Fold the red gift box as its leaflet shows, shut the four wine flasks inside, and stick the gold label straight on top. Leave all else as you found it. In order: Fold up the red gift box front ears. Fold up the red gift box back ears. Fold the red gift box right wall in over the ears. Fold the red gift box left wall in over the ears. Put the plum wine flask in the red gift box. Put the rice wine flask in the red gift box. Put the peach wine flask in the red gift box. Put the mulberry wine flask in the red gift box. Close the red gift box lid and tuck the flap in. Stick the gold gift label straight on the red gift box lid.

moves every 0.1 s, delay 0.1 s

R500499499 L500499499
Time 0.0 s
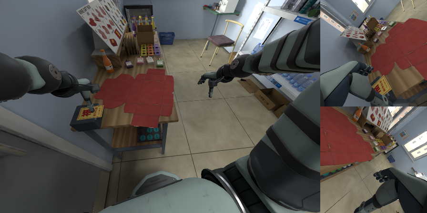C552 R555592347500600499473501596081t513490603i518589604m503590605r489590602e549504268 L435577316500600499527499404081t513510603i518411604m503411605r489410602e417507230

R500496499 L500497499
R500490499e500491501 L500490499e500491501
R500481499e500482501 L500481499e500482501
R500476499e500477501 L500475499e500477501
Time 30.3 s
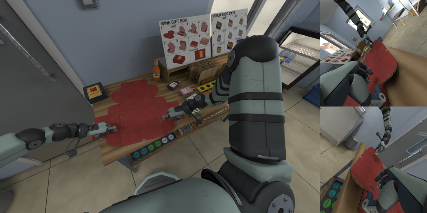C552 R513634327476597500403476495021t513518587i513567591m505537562r491534555e552533310 L434634306522597512413525457022t514482588i513433591m505463563r492467555e375559237

Rt501496499 Lt500503499
R497504497499500504500t501496499 L504505498501500497500t500504499
R504501497499500506500t501496499 L498502495503500494500t500504499
R511502496500500506500t502496499 L493503491t500505499
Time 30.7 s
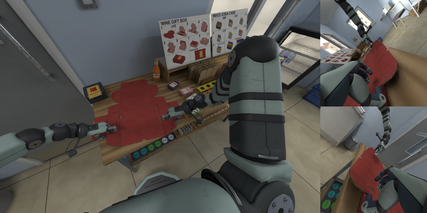C552 R513633326474597499404474495024t513515589i513567591m505537562r491534555e553534310 L434634306523597512413526457023t514484589i513433591m505463563r492467555e375559236

R515503495t501495499 L490504487
R513503495t499496500 L492502489t499504501
Rt499498501
Rt499498500 L499500499
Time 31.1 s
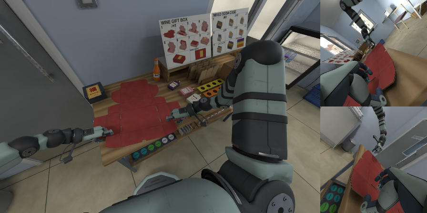C552 R518635324469595499405469495027t514513590i513567591m505537562r491534555e559536310 L431635301527595514415531458026t514487590i513433591m505463563r492467555e373563229

Rt499499500
hold
R501506497 L499505498
R500514495500501500500 L498514497500501500500
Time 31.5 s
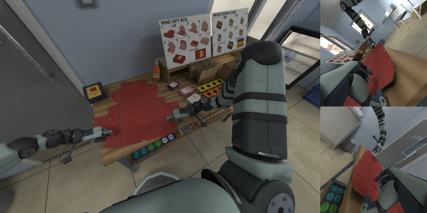C552 R518635324469595499405469495028t513511590i513567591m505537562r491534555e559536310 L431635301527595514415531458028t513488590i513433591m505463563r492467555e373563228

R498518495500501501500 L500518498500501499500
R495516497500501502500 L504516500501500498500
R492511497500500499500 L508511501500500501500
R489506496500500494500 L513506502498500505500
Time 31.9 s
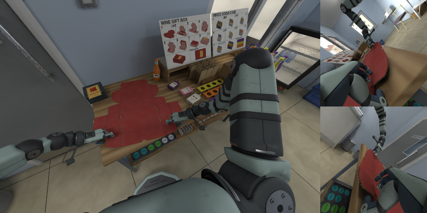C552 R517641323468595499405468497028t513511590i513567591m505537562r491534555e559542313 L431641301529595514415532458028t513488590i513433591m505463563r492467555e373565231

R489502496500500489500 L513503502495500510500t500501500
R491502497501500486500 L509502502493500513500e508486522
R494499499501500483500 L506499501492500515500e510482522
R497495498501500481500 L504495500492499517500t501501500e513477523
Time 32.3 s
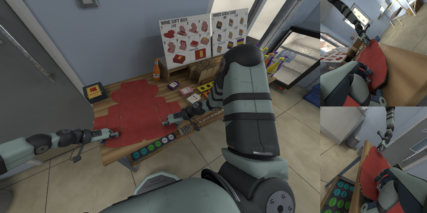C552 R513643322481598499402481496028t513511590i513567591m505537562r491534555e549538312 L434643302517598508412519457028t512489590i513433591m505463563r492467555e376561239

R498493498502500480500 L504492500492499518500
R498493497501500480500 L505492500491500518500
R498494498501501480500 L506493500491500518500t500499500
R497494499501501480500e463487473 L506493501491500518500
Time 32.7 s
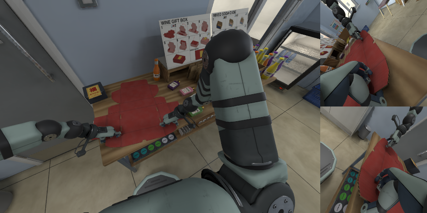C552 R513641321509600501401509496028t513511590i513567591m505537562r491534555e532528303 L435641302492600496411491456029t513490591i513432591m505463563r492467555e382550249

R496494498501500480500e474489475 L506494501491500518500
R496494498501500480500e482490478 L506494500491500518500
R491490497501501491500e501489488 L511490501496499508500
R483484495500501507500e520488498 L518485504503498494500
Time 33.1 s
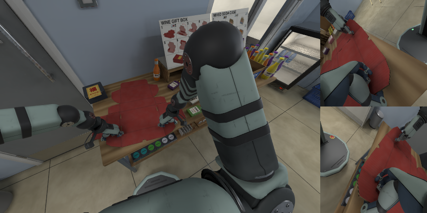C552 R512639321538593501407538497029t513511590i513567591m505537562r491534555e520523293 L436638302466593484417463459028t513489591i513433591m505463563r492467555e396539261

R479483493499502517500 L522484505508497485500
R478486494500504520500 L522486505509496483500
R479490495500505520500 L521490506510496483500
R480493496500505519500 L520493507510496483500
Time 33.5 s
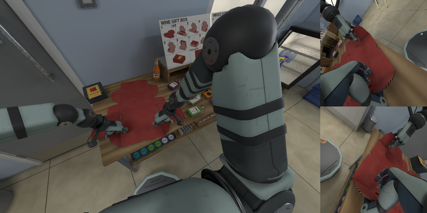C552 R503633319521598500402521500029t513511590i513567591m505537562r491534555e529519293 L444633304481598490414479453028t513489591i513432591m505463563r492467555e392541257

R481496495500505519500 L520496506510495484500t500500499
R482499495501505520500 L519498505510494484500
R483502495502505520500 L517502504511494484500
R486505496502506520500 L515506504512495484500
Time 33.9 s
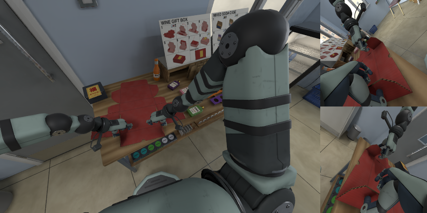C552 R495631318497600500400497507029t513511590i513567591m505537562r491534555e539522299 L452631307502600502415503447028t513489590i513432591m505463563r492467555e385548252

R489507497502505520500 L511509503512495484500
R492509498502505519500t501501500 L509510502511495484500t499501500
R495511499502504514500 L506511501509496488500
R497513499502503508500 L503513500505497494500
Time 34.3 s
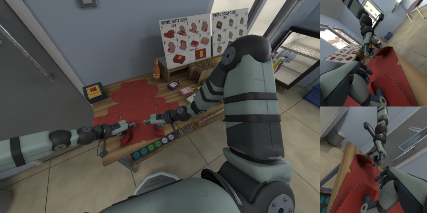C552 R488633317469595504406469514029t513511590i513567591m505537562r491534555e550535311 L459633309525595519424531443028t513488590i513432591m505463563r492467555e379562249

R498511499501502503500 L502512500502498498500e499516502
R499509498 L502509499e500510503
R499505499t499499500 L502504499t501501500
hold
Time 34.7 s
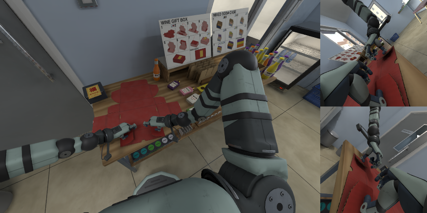C552 R486638317460591508410460517027t514512590i513567591m505537562r491534555e552544315 L460638310532591526429541442029t512489590i513432591m505463563r492467555e378569248

R500493499 L501494500500501500500
R500483500500498499500 L502483501500502501500t501500500
R499470503500497498500t500499500 L501469504499503502500
R499462507500496497500 L498461506498504503500
